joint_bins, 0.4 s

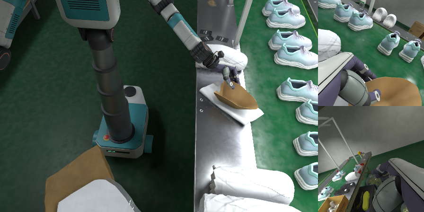R joints 41 20 -6 108 52 -75 59, 598 -98 489, 18 87 -46, 98 -18 4, 93, tips 15 -10 122, 21 103 119, 4 105 123, -13 105 119, -28 101 98. L joints -46 5 43 111 -16 -47 148, 79 619 81, 65 48 -59, 70 -67 24, 22, tips 15 -29 122, 21 -66 123, 4 -66 123, -13 -67 119, -28 -71 108. Torso joints 532. Camera 862 354 919, -60 -6 -80, -10 99 0

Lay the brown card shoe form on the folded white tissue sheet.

128 128 128 128 128 128 128 255 128 128 128 128 128 128 128 128 128 128 128 128 128 128 128 106 129 136 160 147 111 125 79 128 130 128 128 126 128 128 126 128 128 126 128 128 127 128 128
